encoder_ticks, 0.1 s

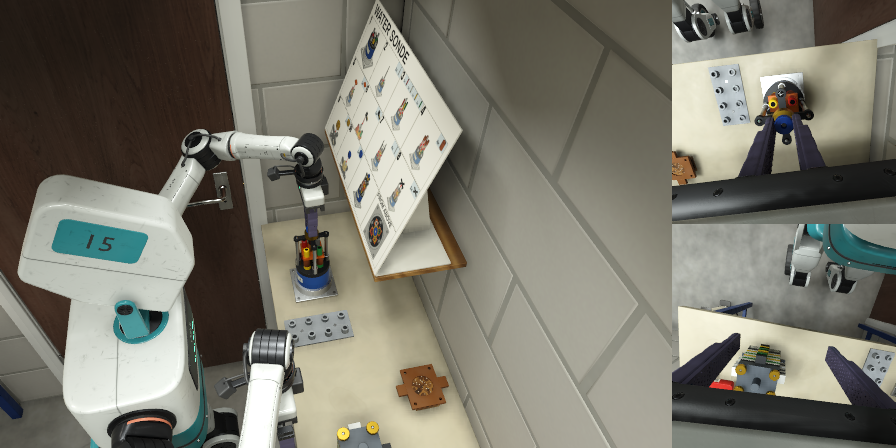R joints 139 52 -100 124 -49 97 -108, 295 -195 262, 0 0 -100, 0 100 0, 128. L joints 121 52 -101 90 -71 104 -142, 466 311 239, 0 0 -100, 1 100 0, 26. Torso joints 340. Base. Camera 280 -642 1254, 18 67 -72, 97 -25 1
3630,2635,906,3456,1489,3154,819,128,3428,2645,903,3077,1238,3233,431,26,340,0,0,2048

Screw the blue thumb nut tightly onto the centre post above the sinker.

3631,2635,907,3456,1489,3154,819,128,3408,2648,934,3076,1227,3246,207,36,340,0,0,2048
